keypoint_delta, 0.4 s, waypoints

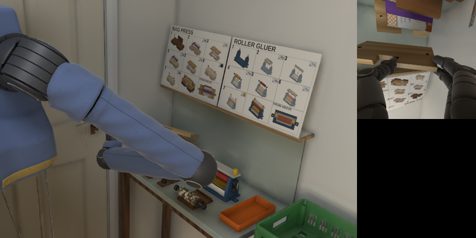R -92 628 1583, 49 12 86, -87 0 49, 86, tips 0 -57 177, 15 50 178, -15 53 178. Base. Camera 837, 2 35 94, 100 -5 0

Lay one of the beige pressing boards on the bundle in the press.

R374593549530430426599436462t500516499i500490499m500485499
